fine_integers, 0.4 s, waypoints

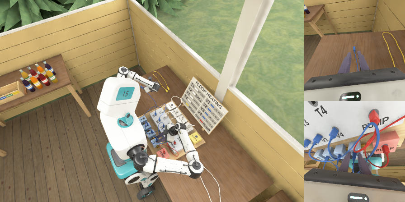R 249 -53 85, -56 32 -77, -49 -87 -1, 30. L 407 494 89, -10 76 -65, 99 13 0, 27. Base. Camera 28 -599 1383, 22 56 -80, 88 -46 -8
24919,-5302,8488,-27022,7094,9794,2977,40730,49405,8872,-15755,-17956,-7318,2682,0,0,0

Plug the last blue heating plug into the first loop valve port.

26937,-6627,13519,-27070,7031,9687,2978,40020,54480,5279,-15664,-18018,-7281,2682,5,-5,-1
